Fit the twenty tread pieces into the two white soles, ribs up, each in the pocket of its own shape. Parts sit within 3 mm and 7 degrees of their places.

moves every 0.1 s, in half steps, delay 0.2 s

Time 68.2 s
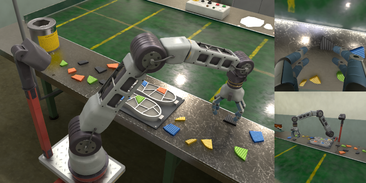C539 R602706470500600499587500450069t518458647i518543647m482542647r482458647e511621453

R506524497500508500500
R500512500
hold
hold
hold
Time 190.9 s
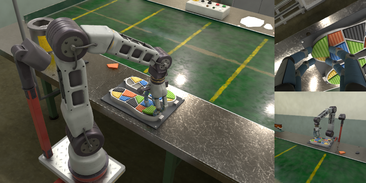C539 R523705478499600500453499588042t518472647i518530646m482522645r482478645e449601439

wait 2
R500500500500502500500t500502500i500497500
R501502498500504500500t500501500i500499500
Rt500499500i500501500r500499500
Rm500501500
Rt500499500i500501500m500502500r500498500
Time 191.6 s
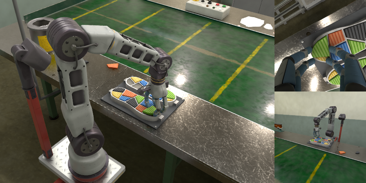C539 R524706478499600500454500589044t518471647i518531647m482523646r482477645e449601439

R502498501t500499500i500502500m500503500r500498500
R502490501t500495500i500506500m500506500r500494500
R500480500m500508501r500492501
Rt500497500i500503500m500507501r500492501
R498492499i500499500
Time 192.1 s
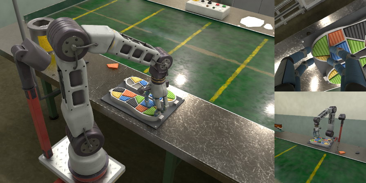C539 R524705478499600500454500589051t518467647i518534647m482528646r482473645e449601439

hold
hold
Rm500501500
R500500504501500498500t500504500i500497500m500496500r500503501
R498500508503500495500t500507500i500493500m500492500r500506501
R496500507503500490500t500510500i500490500m500489500r500510500
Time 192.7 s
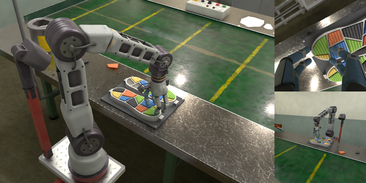C539 R524703478500600500454500589053t518466647i518535647m482533647r482467646e448601438

R496500502503500490500t500511500i500489500m500489500r500511500
R499500502505500491500t500511500i500489500m500489500r500512500
R500500500505500491500t500511500i500489500m500489500r500512500
R498500499505500491500t500506500i500489500m500494500r500506500
R498500499505500491500t500506500i500494500m500494500r500505500
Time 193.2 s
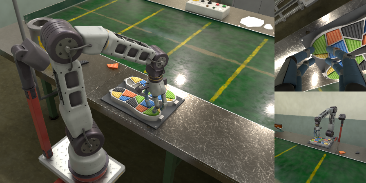C539 R523703479506600503454500589027t518480647i518522647m482520647r482479647e444601436

R498500499504500493500t500502499i500499499m500498499r500502499
Rt500507497i500491496m500489496r500511496
R500502500t500501500i500498500m500499500r500502500
Rt500503500i500495499m500495499r500504499
R500508500t500508497i500489495m500489495r500511495
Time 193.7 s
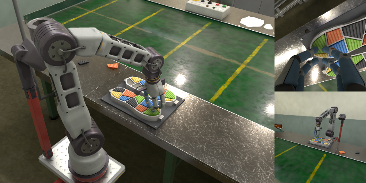C539 R523703479512599507454500589007t518489646i518512646m482510646r482489646e440602434

R500516500t500499501i500501501m500503501r500498501
R500526500m500505502
R500530500
R500530500t500496502i500504502
Rt500494502
